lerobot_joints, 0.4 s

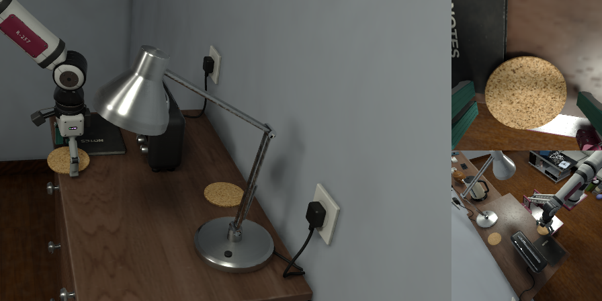R joints 73 36 -15 100 21 47 -14, 345 -527 16, 12 0 -99, -99 -8 -12, 120. Torso joints 429. Camera -944 -409 806, 81 -33 -49, -30 -94 13
{"j1.pos": 73.0, "j2.pos": 35.5, "j3.pos": -14.9, "j4.pos": 99.8, "j5.pos": 21.0, "j6.pos": 47.1, "j7.pos": -14.4, "grip.pos": 100, "t1.pos": 428.7}

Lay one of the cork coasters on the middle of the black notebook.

{"j1.pos": 73.4, "j2.pos": 35.6, "j3.pos": -14.6, "j4.pos": 99.6, "j5.pos": 21.4, "j6.pos": 47.3, "j7.pos": -14.8, "grip.pos": 75, "t1.pos": 428.7}
